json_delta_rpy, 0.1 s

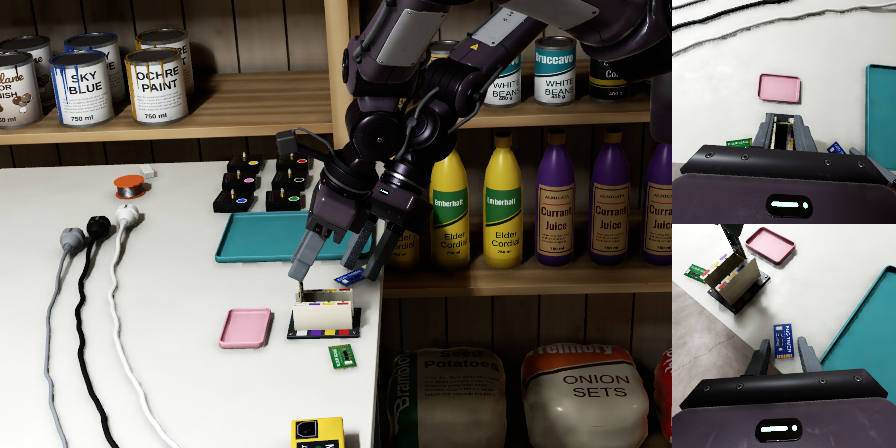R 466 279 16, 12 63 -77, 98 -19 0, 39. L 438 428 90, 40 30 -87, 60 -80 0, 27. Camera -422 1309 704, 61 -68 -42, -76 -65 -6

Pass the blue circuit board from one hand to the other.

{"right": {"position": {"x": -0.3, "y": -0.4, "z": 0.1}, "grip": 0.06}, "left": {"position": {"x": -2.6, "y": -2.2, "z": 3.7}, "grip": 0.00}}
